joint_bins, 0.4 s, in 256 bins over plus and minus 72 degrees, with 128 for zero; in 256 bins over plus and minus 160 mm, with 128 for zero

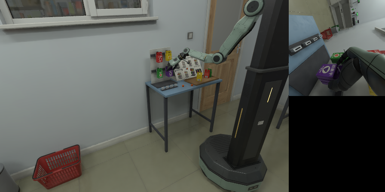R joints -27 23 78 33 -62 -96, 651 389 174, 60 15 -79, -24 97 0, 45, tips 20 13 149, 20 100 150, 8 53 79, -13 50 70. Torso joints 783. Base. Camera -875 985 622, 89 -16 -43, -21 -98 -8

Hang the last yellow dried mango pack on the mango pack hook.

128 126 134 127 125 131 94 128 134 128 128 124 128 128 128 133 128 128 132 128 128 128 128
